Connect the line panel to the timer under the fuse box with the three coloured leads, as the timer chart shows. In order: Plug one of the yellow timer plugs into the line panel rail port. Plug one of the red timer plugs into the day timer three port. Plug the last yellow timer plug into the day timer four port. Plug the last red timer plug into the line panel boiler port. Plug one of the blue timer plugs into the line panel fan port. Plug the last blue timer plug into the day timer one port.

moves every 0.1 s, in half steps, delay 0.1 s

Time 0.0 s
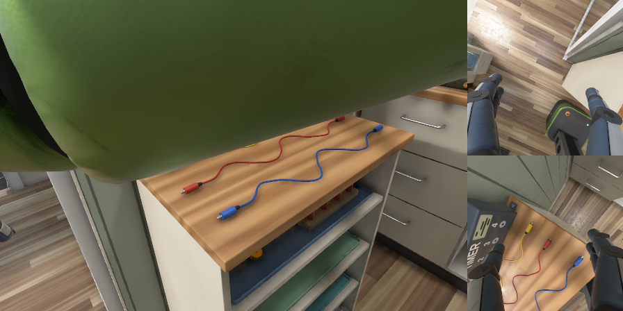C530 R582553451486596523596519478126t500425646i512574647m488574647e635497352 L430553290472595512549503587126t500575645i512426647m488426647e523495273

R503498499 L503498499
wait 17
R503500499503496499500t500501500i500499500m500499500 Lt500499500i500501500m500501500
R507504492511480487500t500509500i500491500m500491500 L501490503499502502500t500491500i500509500m500509500
R512508485522462472500t500512500i500488500m500488500 L502482507499504502500t500488500i500512500m500512500
R515510480530448462500t500511500i500489500m500489500 L504476512497508503500t500489500i500511500m500511500
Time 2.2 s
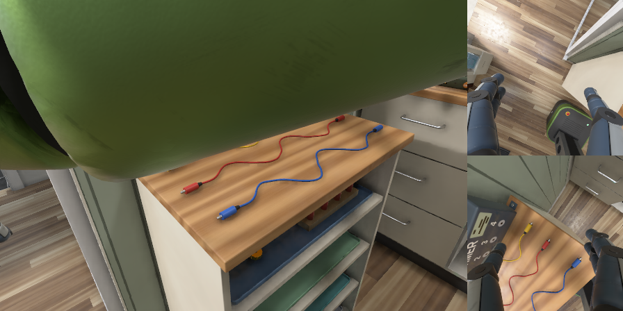C530 R583553451489596526598516484121t500430646i512568647m488568647e635498352 L430553290472595512550503587121t500570646i512432647m488432647e523495273

R515510480531442458500t500510499i500490499m500490499 L505478516496510505500t500489500i500511500m500511500
R513508479531440460500t500511500i500489500m500489500 L507482523494514506500t500489500i500511500m500511500
R509504480528438461500t500511500i500489500m500489500 L509484530493518508500t500489500i500511500m500511500
R505502479527436463500t500512500i500488500m500488500 L512488538492524510500t500489500i500511500m500511500
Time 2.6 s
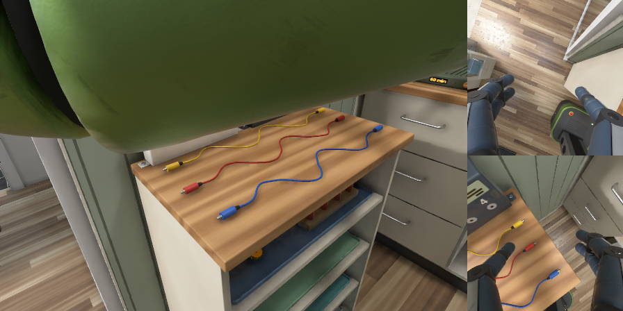C530 R585555447501590544596487524089t500446646i512553647m488553647e636498347 L430549294469595512556508582090t500554646i512447647m488447647e524495274

R503500478526434462500t500511497i500489496m500489496 L515490543489528513500t500489497i500511496m500511496
R500498475525434464500t500511492i500489491m500489491 L518494553488534515500t500489493i500511492m500511492
R499498472523434464500t500513486i500487485m500487485 L522498558486538516500t500488487i500513486m500513486
R496498469521432465500t500512487i500488488m500488488 L526502566485544518500t500488486i500512487m500512487
